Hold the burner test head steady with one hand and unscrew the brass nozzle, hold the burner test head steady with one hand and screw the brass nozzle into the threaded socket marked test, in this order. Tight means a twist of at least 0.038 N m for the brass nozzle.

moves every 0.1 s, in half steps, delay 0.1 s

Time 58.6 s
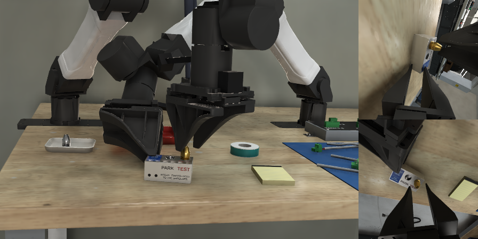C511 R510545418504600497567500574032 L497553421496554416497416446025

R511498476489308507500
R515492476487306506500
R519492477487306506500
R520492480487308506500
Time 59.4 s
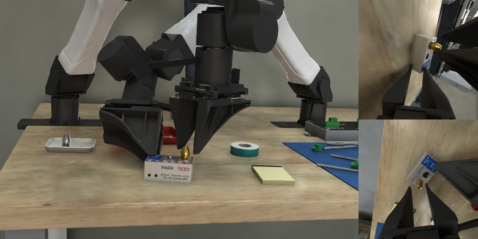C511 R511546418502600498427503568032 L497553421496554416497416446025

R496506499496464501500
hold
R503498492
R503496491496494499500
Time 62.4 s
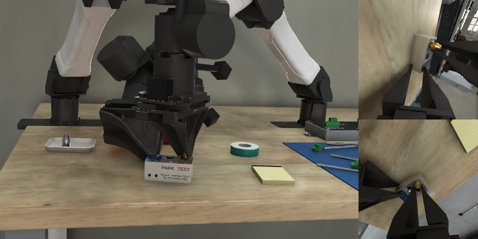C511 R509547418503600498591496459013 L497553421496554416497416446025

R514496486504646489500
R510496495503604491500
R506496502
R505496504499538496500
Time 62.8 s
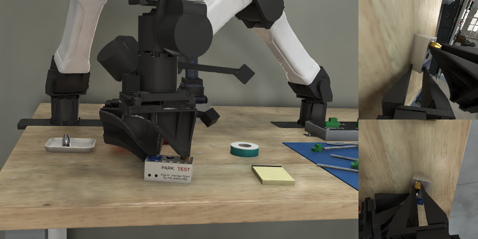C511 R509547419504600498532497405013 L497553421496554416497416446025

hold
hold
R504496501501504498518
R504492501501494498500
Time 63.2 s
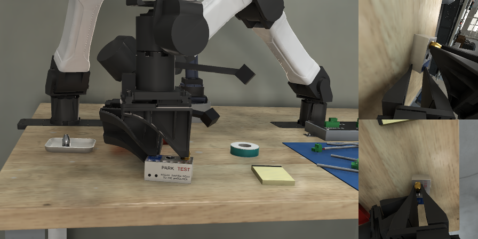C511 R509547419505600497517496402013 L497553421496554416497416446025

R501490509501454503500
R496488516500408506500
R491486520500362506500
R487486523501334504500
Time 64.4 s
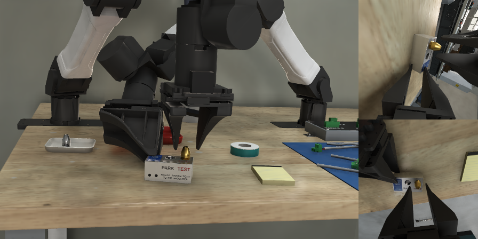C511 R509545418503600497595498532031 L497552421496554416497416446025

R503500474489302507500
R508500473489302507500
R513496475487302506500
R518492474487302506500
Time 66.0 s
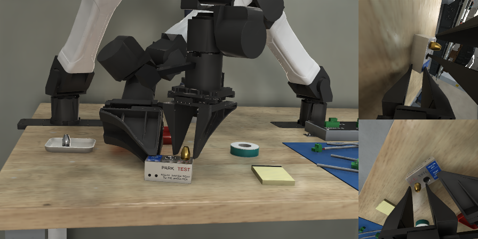C511 R510548418502600498411503545031 L497553421496554416497416446025

R500496494498498499479
R499496496
hold
hold
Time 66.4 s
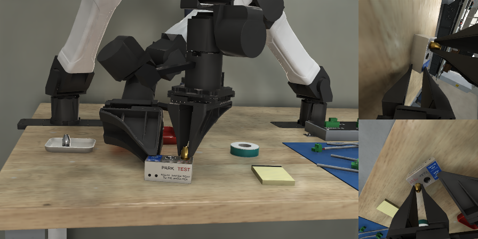C511 R510548418502600498411503545014 L497553421496554416497416446025

R501496498497506501500
R499500504502546501497
R493502512506592502497
R488502515506638502506
R487502519506666502500
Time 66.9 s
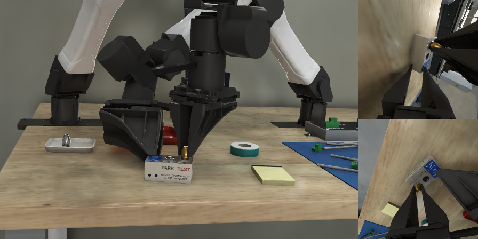C511 R510548418502600499420502560014 L497552421496554416497416446025

R490500522506682500500
R493500525506690500500
R499498525507694498500
R507500522507696498500
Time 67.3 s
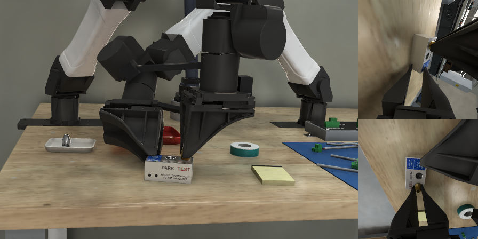C511 R510548418502600499485502599013 L497552421496554416497416446025

R514500516508698495500
R518500509507698492500
R522500504506698489500
R526498499505698487500
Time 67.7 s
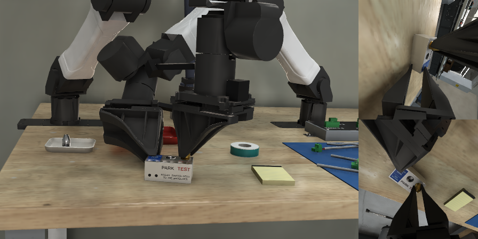C511 R509548418503600498567500574013 L497552421496554416497416446025

R528498493505698487500
R528498487505698485500
R527498484505698485500
R526498482506698483500
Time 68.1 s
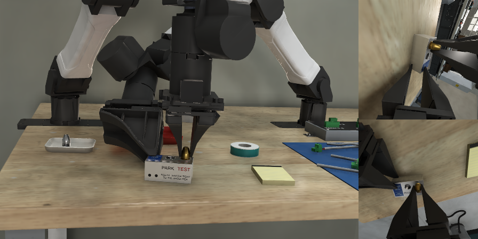C511 R509548418503600497600497496013 L497553421496554416497416446025

R523496478505700485500
R521496478505696485500
R517496483505668487500
R513498488504632489500
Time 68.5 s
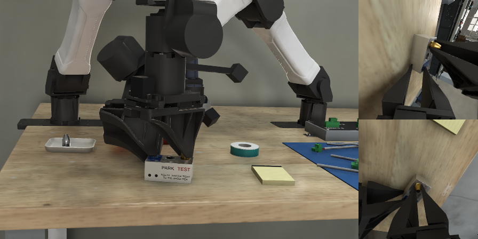C511 R509548419504600497560496420013 L497553421496554416497416446025

R510498497503588492500
R508498503
R505498504501528496500
hold
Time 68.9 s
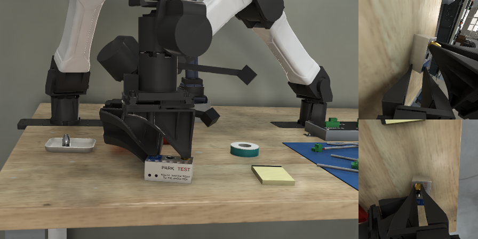C511 R510548419505600497521496402013 L497553421496554416497416446025

hold
R505496504501504498518
R504494506501496498500
R498490510501456503500
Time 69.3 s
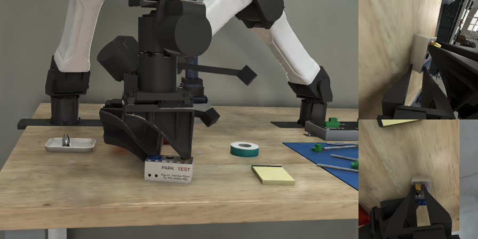C511 R510548419505600497518496402030 L497553421496554416497416446025

R491488514501408504500
R485488518502364507500
R478494526502332511500
R472498526502316511500
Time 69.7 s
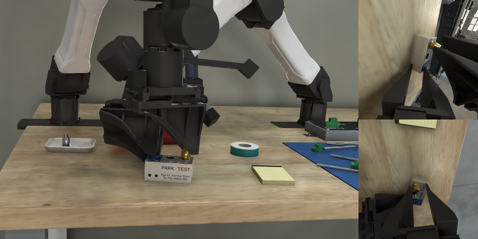C511 R510546418505600496541494409031 L497552421496554416497416446025

R467500520502308511500
R466502511500306511500
R469502504498304510500
R474502495497304509500
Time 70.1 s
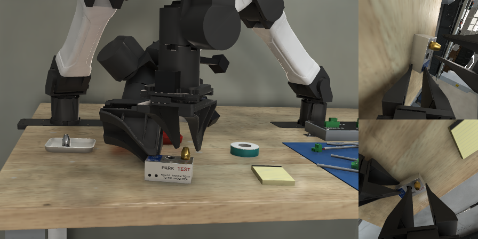C511 R510545419504600497597496478031 L497553421496554416497416446025

R481502487495304509500
R490502480493304508500
R497500473491304507500
R503500474489302507500
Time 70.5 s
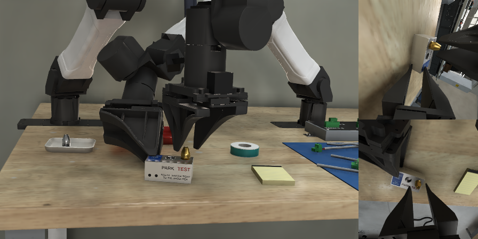C511 R509545418504600497579499561031 L497553421496554416497416446025

R508500473488302509500
R511498476488302509500
R516492474487302506500
R521492476488300504500
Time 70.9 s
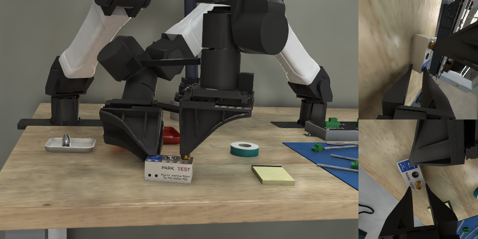C511 R510546417503600498503502600031 L497552421496554416497416446025

R523494478488306504500
R521496484490328503500
R515500488492360504500
R507506492495404502500
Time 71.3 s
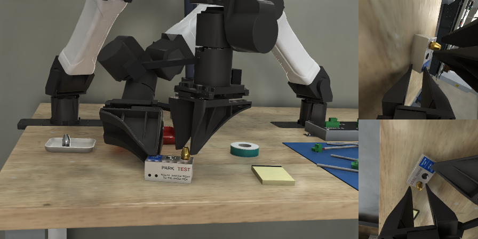C511 R510546417502600498428503569031 L497552421496554416497416446025

R499510497
R499508497
R499502496
hold
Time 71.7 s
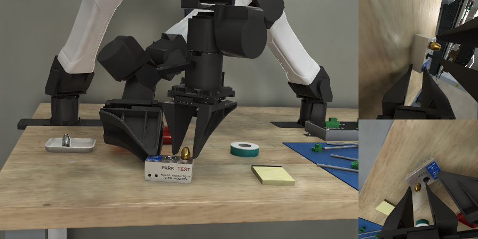C511 R510548418502600499410502544031 L497552421496554416497416446025

R503496491496494499500
hold
hold
R501496496497498501479
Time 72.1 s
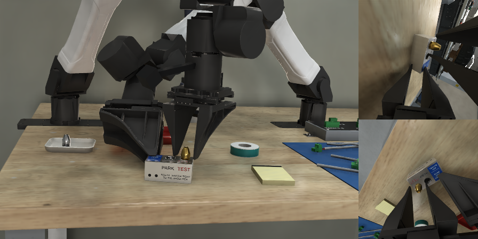C511 R510548417502600498410503542031 L497553421496554416497416446025

hold
hold
hold
R499496496498506499500
R495500502500544500497
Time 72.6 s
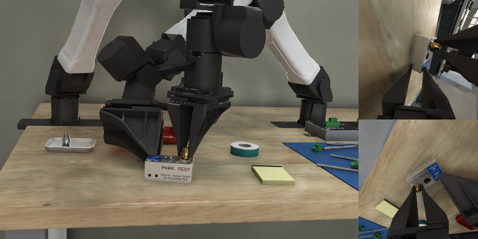C511 R510548418502600498409502542014 L497552421496554416497416446025

R491504512504592499497
R488504517506636500506
R486504522506666500500
R489502526508682501500
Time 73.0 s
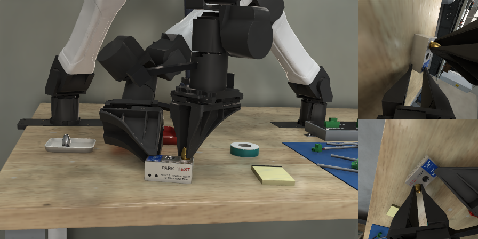C511 R510548418502600499423502564013 L497552421496554416497416446025

R494502530508690501500
R501500528509696499500
R505500527510696497500
R512500521508698495500
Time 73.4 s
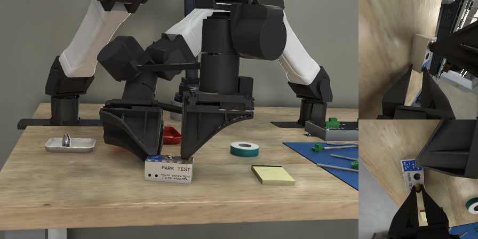C511 R509548418503600498503502600013 L497552421496554416497416446025

R518502515508698495500
R523500508508698490500
R527500501507698488500
R529500496507698486500
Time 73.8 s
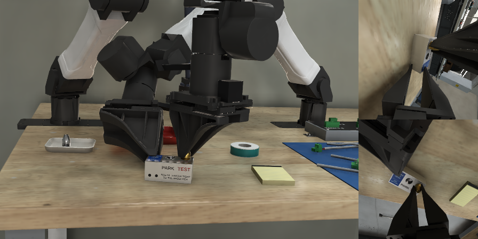C511 R509548418503600497579499561013 L497552421496554416497416446025

R531498490505698485500
R531498486506698483500
R530496481506698483500
R527496478506700483500
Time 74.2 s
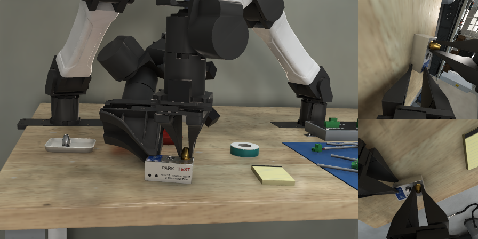C511 R509548419503600497597496478013 L497552421496554416497416446025

R523496478508696484500
R519496481507672486500
R516496486504640489500
R512496496503596491500
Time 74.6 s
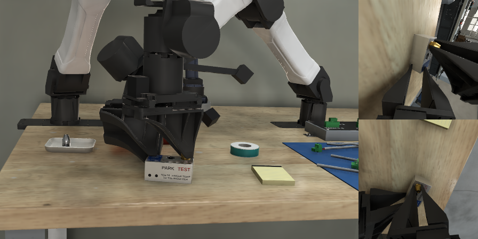C511 R510548419504600497556496417013 L497552421496554416497416446025

R508498503502560494500
R505498504
hold
R505498504
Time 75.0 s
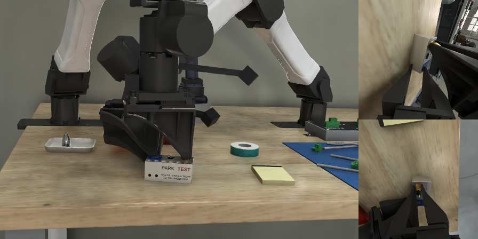C511 R510548419505600496519496402013 L497552421496554416497416446025

hold
R505498504503502499518
R505496504
R504494506503494499500
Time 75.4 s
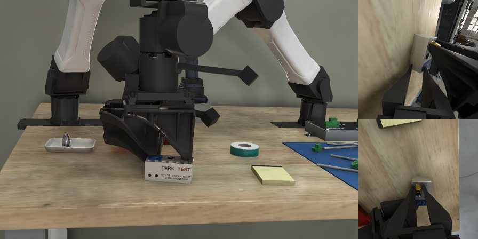C511 R510548419505600496517496402030 L497552421496554416497416446025

R497492509501454503500
R488490517502408505500
R482492521501364509500
R475494527503334510500
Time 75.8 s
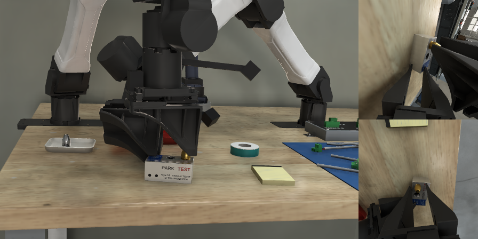C511 R511546418505600496534495406032 L497552421496554416497416446025

R470498525502318511500
R466500518502310511500
R467502509500306511500
R471502502498304510500
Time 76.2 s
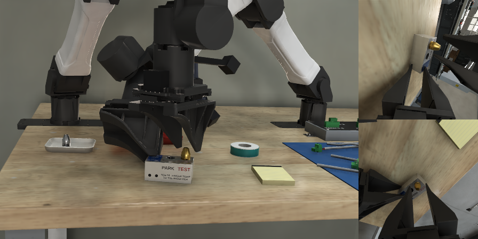C511 R510545419504600497590495457032 L497552421496554416497416446025

R476502496497302508500
R483502488495304509500
R490502480493304508500
R499502474491304507500
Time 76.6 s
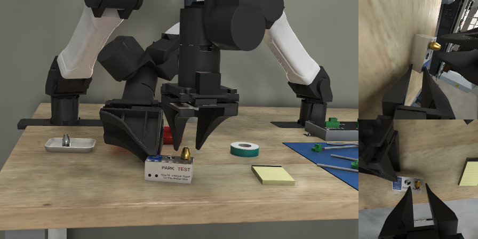C511 R509545418504600497591498542032 L497552421496554416497416446025

R503500474489302507500
R508500473488302509500
R509498474489302507500
R516492474487302506500
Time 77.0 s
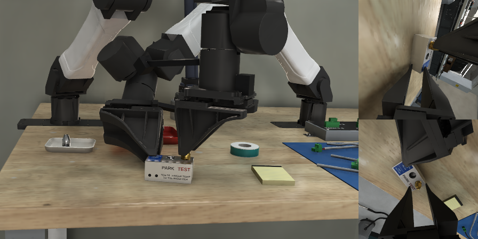C511 R510546417503600497535501594032 L497552421496554416497416446025

R519492477488302504500
R522494480488304504500
R519496483490330505500
R515500488490362503500
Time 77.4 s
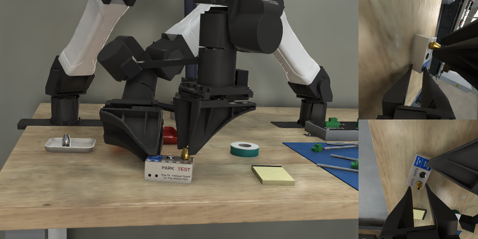C511 R510546417503600498442503581032 L497552421496554416497416446025

R505506493493404502500
R497508497496442501500
R497506497
R502502494
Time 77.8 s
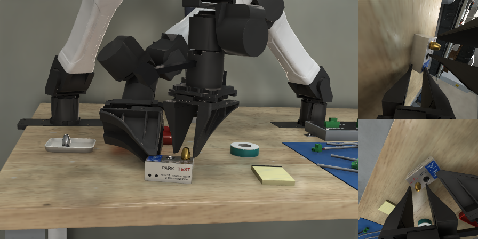C511 R510547418502600499413502549032 L497552421496554416497416446025

hold
R505496493496494499500
hold
R502496494497498501479
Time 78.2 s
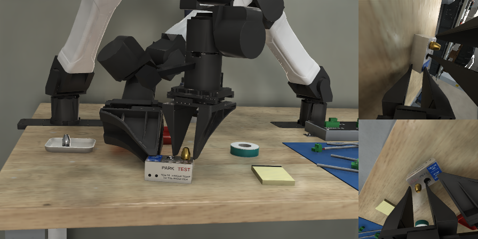C511 R510548418502600498410503543032 L497552421496554416497416446025

hold
hold
hold
R499498497498506499500
R495500502500544500497
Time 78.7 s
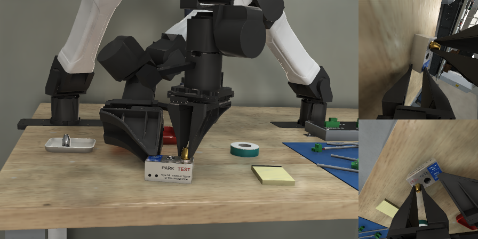C511 R510548418502600498410503543014 L497552421496554416497416446025

R491504512504592499497
R488504517506638500497
R486504521508668501506
R489502526508684501500
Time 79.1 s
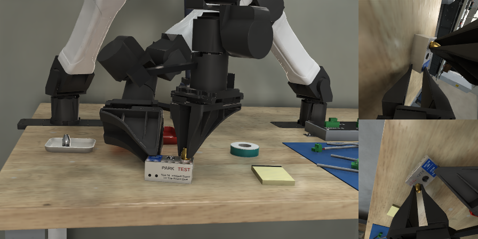C511 R510548418502600499423503564014 L497552421496554416497416446025

R494500528508690501500
R501500528509694499500
R506500525509696499500
R512500519508698496500
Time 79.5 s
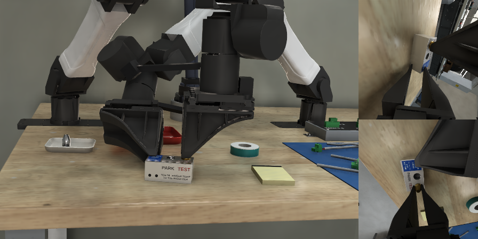C511 R510548418503600498505502600013 L497552421496554416497416446025

R519500513508698495500
R523500506508698490500
R529498502505696487500
R531498496505696485500
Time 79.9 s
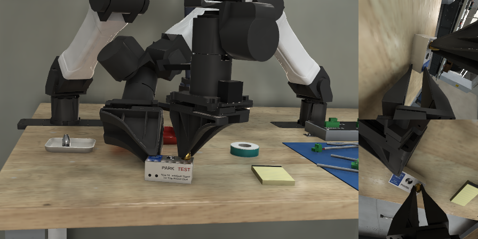C511 R509548418503600498573500568013 L497552421496554416497416446025

R533496491505698485500
R533496486506698483500
R530496481506700483500
R529496479506700483500
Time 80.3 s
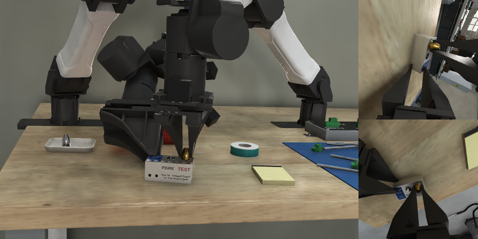C511 R509548418503600497599497488013 L497552421496554416497416446025

R525496477506696483500
R522498480505672485500
R517498487505638487500
R513498494503594491500
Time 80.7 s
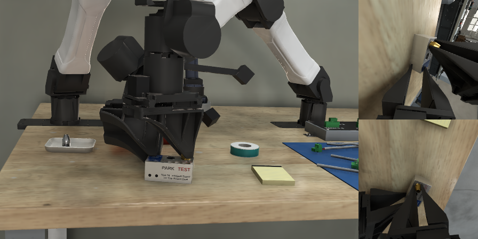C511 R510548419503600497547496412013 L497552421496554416497416446025

R510500502503558492500
R508500503
hold
hold
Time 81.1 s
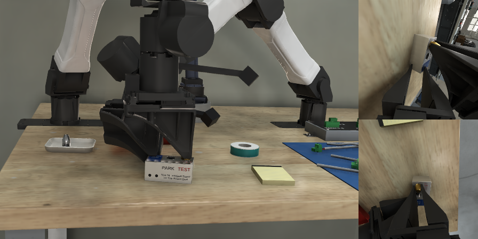C511 R510548419504600497520496402013 L497553421496554416497416446025

R508496503501504496518
R505494504501494498500
R498490510502456501500
R488488515502410505500
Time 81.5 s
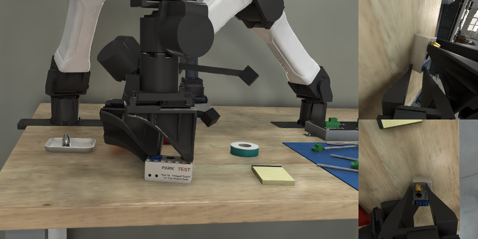C511 R510548419505600497517496402031 L497552421496554416497416446025

R480490520502366507500
R473494527503334510500
R470498525502318511500
R468500518500310511500
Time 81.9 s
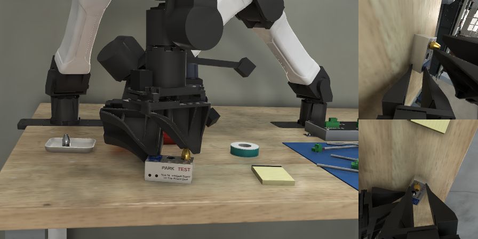C511 R510546418505600497565495424031 L497552421496554416497416446025

R468502512500306511500
R471502504499304508500
R479502494497304508500
R483502488495304507500
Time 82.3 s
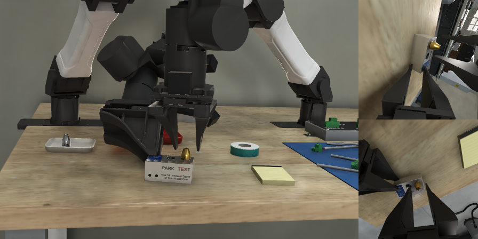C511 R509546419504600498600496499031 L497552421496554416497416446025

R492502480493304508500
R499502474489304507500
R506502472489304507500
R508500473489302507500
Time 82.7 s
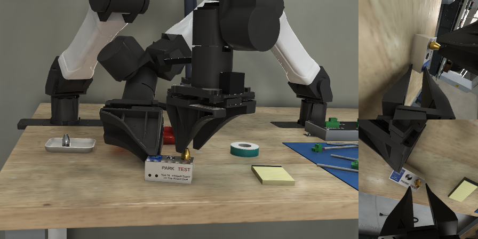C511 R510546417504600497565500576031 L497552421496554416497416446025

R511496474487302506500
R515490476485302505500
R519492477486300503500
R523494478488304504500
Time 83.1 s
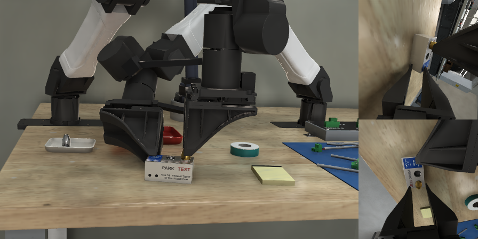C511 R510546417503600498482502598031 L497552421496554416497416446025

R519496481488328504500
R516500486490360503500
R506506494493404502500
R501510498495440502500
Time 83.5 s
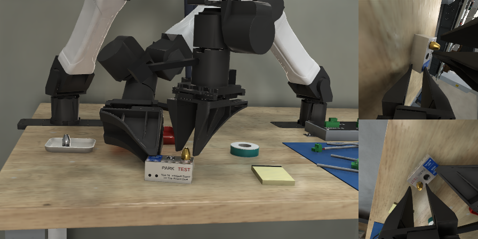C511 R511546417503600498423503564031 L497552421496554416497416446025

R498508499
hold
hold
hold
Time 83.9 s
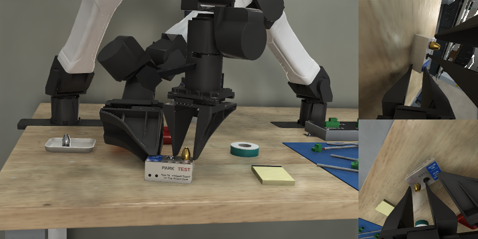C511 R510548418502600499410502543031 L497552421496554416497416446025

R503494492496496499479
hold
R502494494498498499500
hold
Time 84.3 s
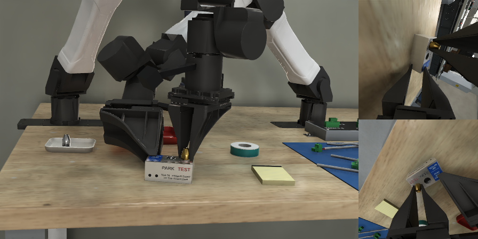C511 R510548418502600498410503543014 L497552421496554416497416446025

R501496496498506499500
R499500504500544500497
R496504511504590499497
R490504516504632499497
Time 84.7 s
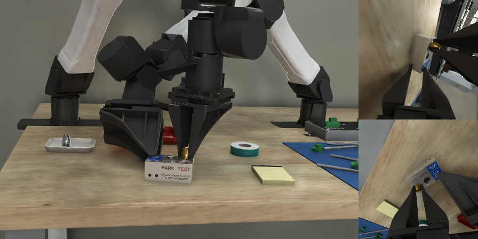C511 R510548418502600499410502544014 L497552421496554416497416446025

R489504519506662500506
R490502522506678500500
R495500526508686501500
R499500525509690499500
